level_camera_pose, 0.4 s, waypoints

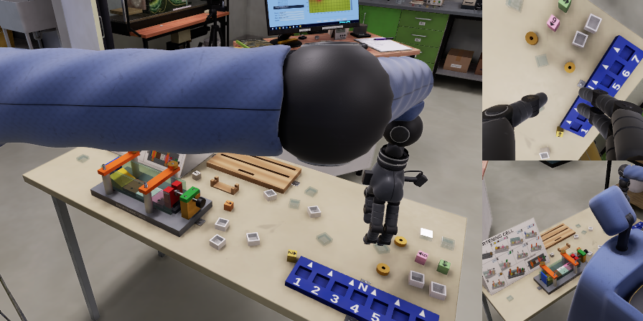R 324 596 660, -3 100 -2, -10 -2 -99, 53, tips 0 -38 176, 15 37 178, -15 37 178. Base. Camera 727, 1 53 85, 100 -2 0
R581649415497600498490498401053t500500500i500500500m500500500 B500500500

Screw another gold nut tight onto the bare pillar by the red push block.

R592664409500600499504499400052
